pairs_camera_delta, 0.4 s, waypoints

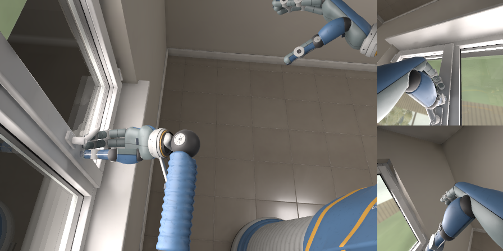R 291 -287 847, -89 19 41, -11 -97 20, 154, tips 26 -17 196, 37 167 199, 7 168 200, -22 168 194. L -307 85 879, -98 5 -20, 20 6 -98, 20, tips 27 -52 198, 37 -98 200, 7 -98 199, -20 -97 193. Camera 2264, 4 -47 -88

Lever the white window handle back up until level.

R: position x=+0 y=+2 z=-1 rotation rx=+0.1 ry=+0.0 rz=+0.0 | L: position x=+7 y=-45 z=-5 rotation rx=+21.7 ry=+3.4 rz=-4.1 grip=-1 thumb thumb_x=+0 thumb_y=+0 thumb_z=+0 index index_x=+1 index_y=+1 index_z=+0 middle middle_x=+0 middle_y=+0 middle_z=+1 ring ring_x=-6 ring_y=-6 ring_z=+1
